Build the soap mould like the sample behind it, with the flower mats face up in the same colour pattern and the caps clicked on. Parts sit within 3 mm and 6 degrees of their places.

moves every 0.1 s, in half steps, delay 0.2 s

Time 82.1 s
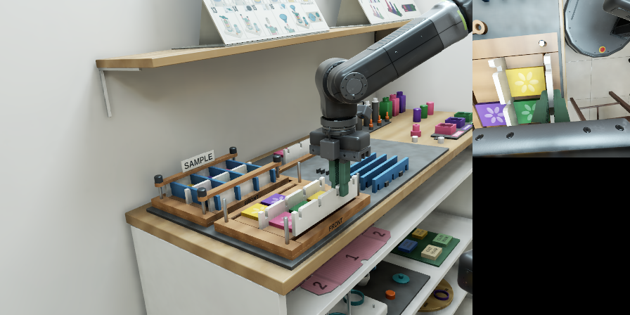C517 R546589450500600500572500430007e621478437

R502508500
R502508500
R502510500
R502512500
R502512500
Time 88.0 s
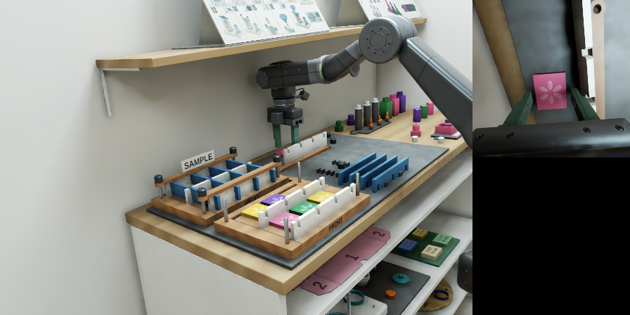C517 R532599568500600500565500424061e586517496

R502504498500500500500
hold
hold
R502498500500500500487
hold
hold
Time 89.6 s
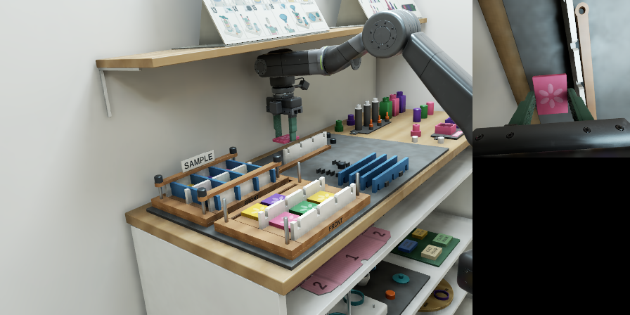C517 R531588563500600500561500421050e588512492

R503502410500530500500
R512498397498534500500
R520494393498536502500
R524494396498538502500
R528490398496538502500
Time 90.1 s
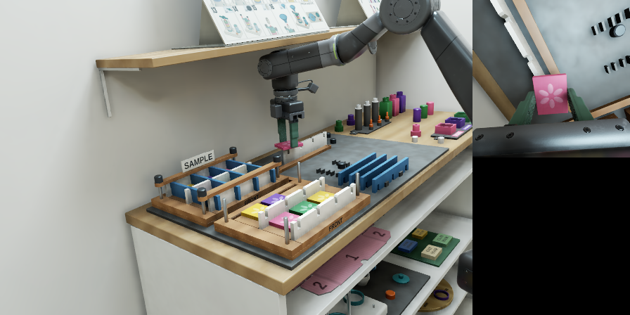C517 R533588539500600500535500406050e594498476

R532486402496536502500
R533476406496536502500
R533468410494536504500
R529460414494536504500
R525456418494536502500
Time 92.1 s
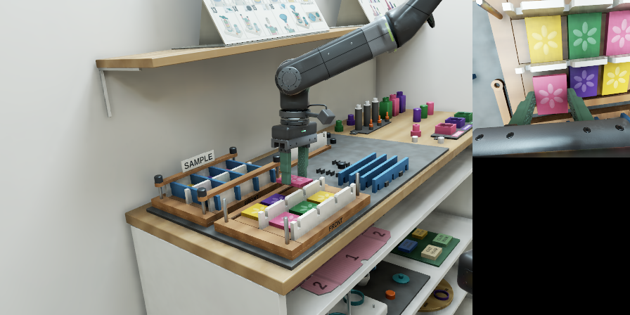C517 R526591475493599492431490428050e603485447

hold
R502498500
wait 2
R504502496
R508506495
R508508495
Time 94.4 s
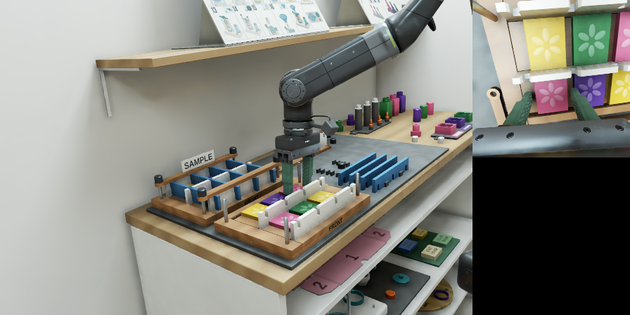C517 R528594474493600493430490429061e604485447

R526460532498526498500
R529458542498532498500
R526462548498536498500
R522468550498536496500
R518478554500536496500
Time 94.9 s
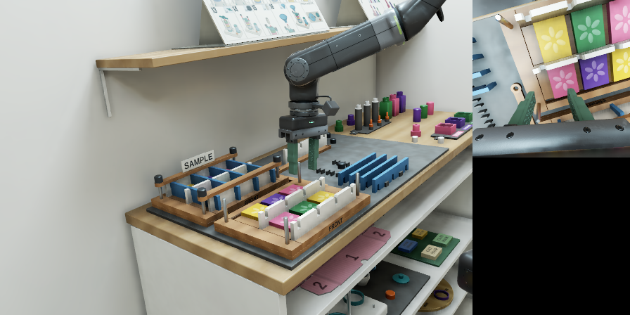C517 R534584482493599493416490447032e611482449

R516486555500536496500
R512494557500536494500
R507500559500536494500
R505510559502536496500
R503516558502534496500
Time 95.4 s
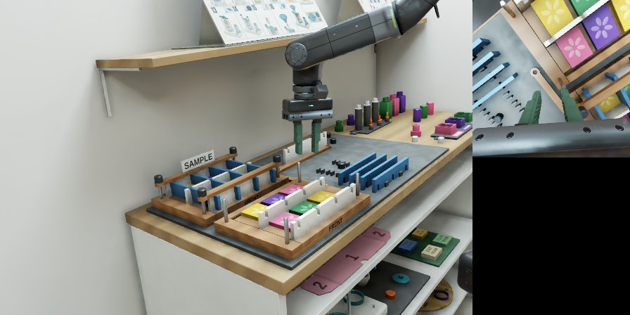C517 R537579497495600494402494480031e610483454

R497522558502534496500
R493526558504536496500
R491524558504536496500
R489522557502536496500
R484520555502536498500
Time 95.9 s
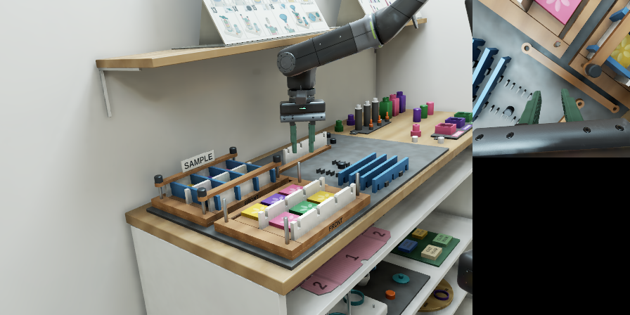C517 R536585514498600498401498514031e602489463

R482516553502536498500
R478512552502536498500
R476510550502536500500
R474506544502534500500
R475502538502530500500
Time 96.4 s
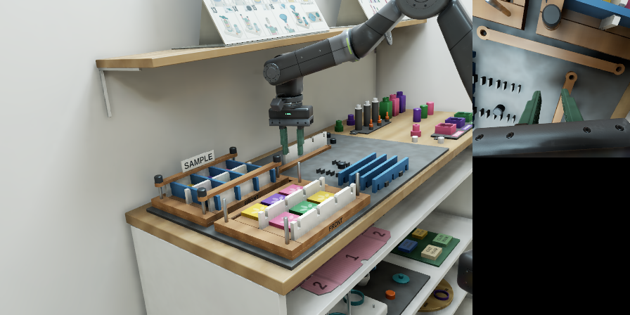C517 R531590529500600499412500547031e593497472

R478502530500524500500
R484500521500520500500
R489498511500514502500
R496498506500506502500
hold
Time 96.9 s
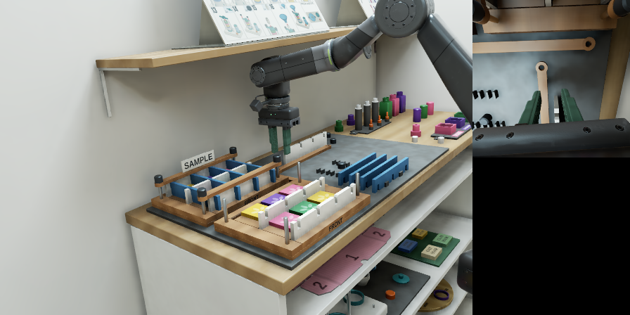C517 R524591538500600500426501568031e588503478

R500498500
hold
hold
R511498507
R521498518
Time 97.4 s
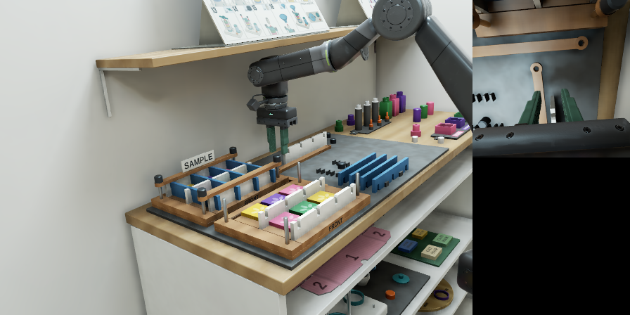C517 R523591539500600500427500569031e587504478

R532498531
R539498539
R545498546
R545498544
R541500537
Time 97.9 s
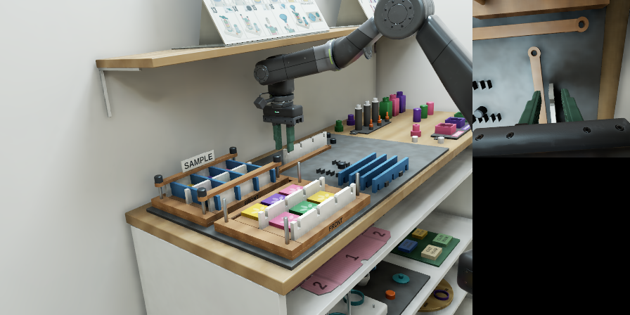C517 R531591546500600499427500569031e591503482

R534502531
R521510518
R509518507
R502518500
R502512500
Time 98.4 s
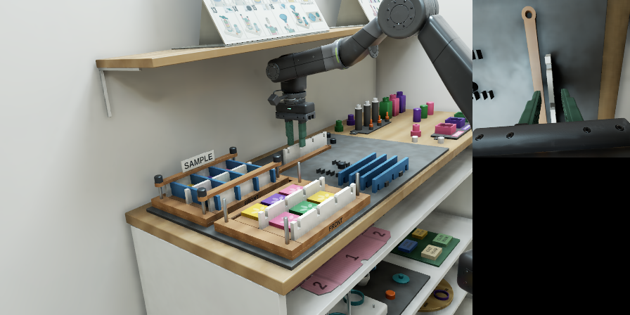C517 R539593555500600499427500569031e593504486

R502506498
hold
hold
R502498498500502500468
hold
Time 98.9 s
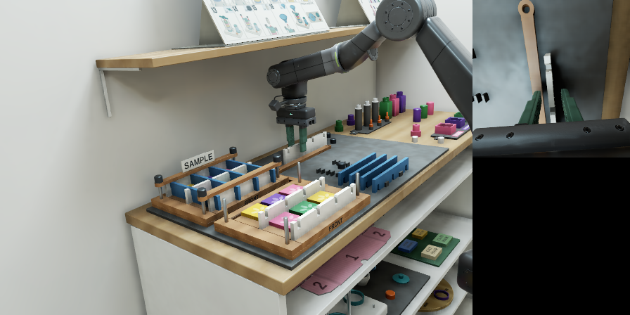C517 R539596555500600500427500569031e593505487

hold
hold
hold
hold
R502496500
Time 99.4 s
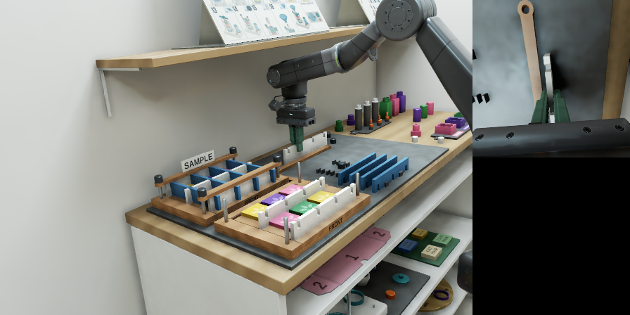C517 R539596555500600499428500569007e593505487

R502486500
R502474494
R508470477
R513472457
R518480429
R520488405
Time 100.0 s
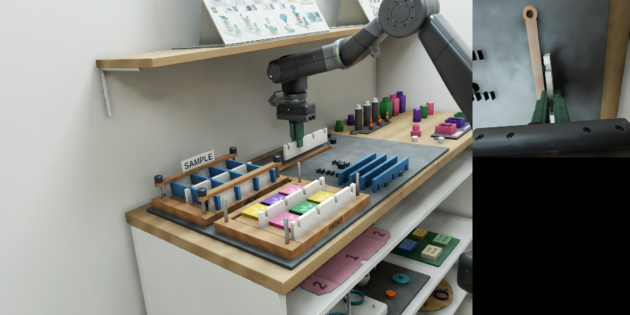C517 R540591551500600499428500569007e595500482

R510490394
R500488394
R488480397
R480468400500500500500
R471456407
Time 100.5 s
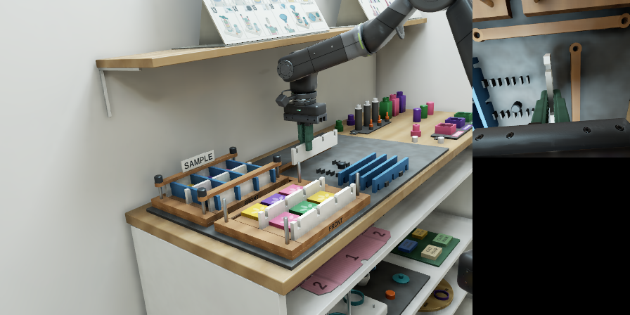C517 R542588525500600500428500569007e603489466

R465446413
R460440419
R458442420
R452450420
R444464417
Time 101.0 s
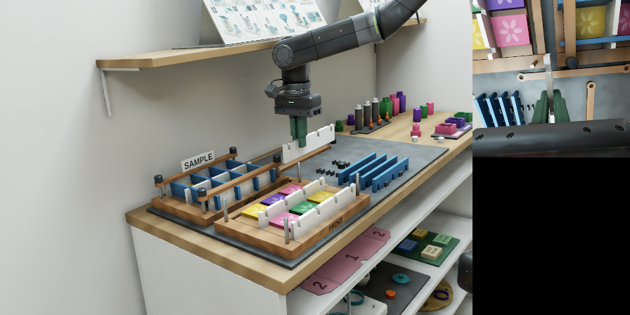C517 R532575500500600500428500569007e606485453

R438478417
R436492417
R436504419
R436516423
R439524429
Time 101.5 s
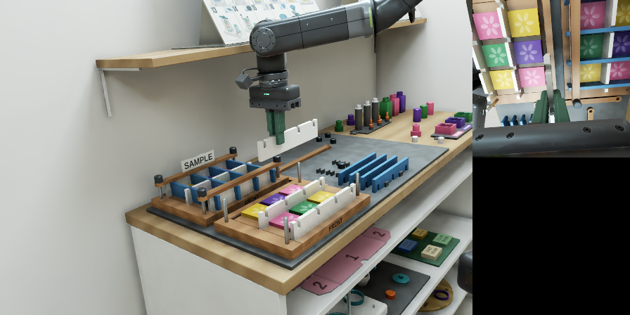C517 R515568477500600500428500569007e598488445

R447532440
R463540459
R480546476
R495550490
R500552498
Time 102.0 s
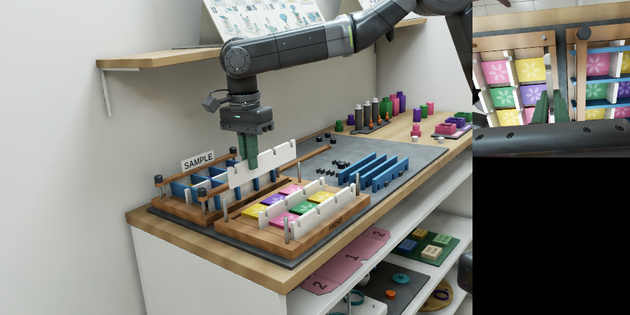C517 R501577461500600500428500569007e587494441

R502540502
R502522502
R504506500
hold
R502498500
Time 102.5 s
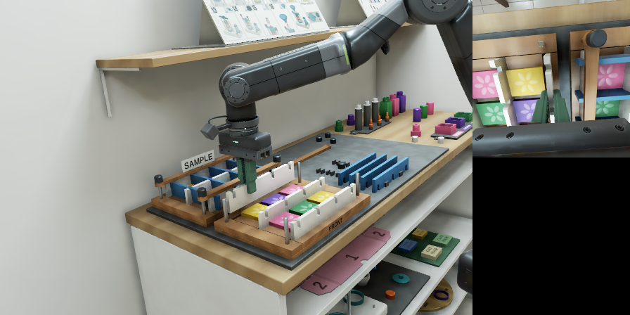C517 R500588461500600500428500569007e584496441

hold
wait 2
R504500498
R506502496
R506504494
R506504494
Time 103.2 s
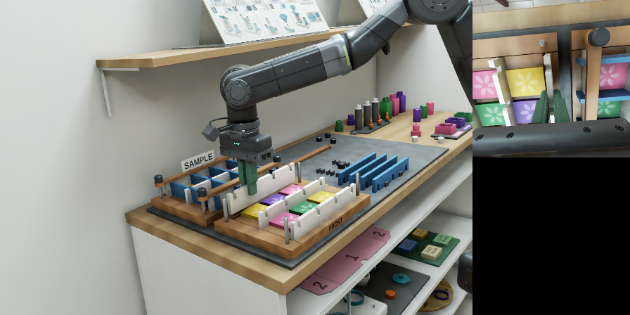C517 R500589460500600500428500569007e585496441

R504506498
R504508500
R502510500
R502510500
R502512500
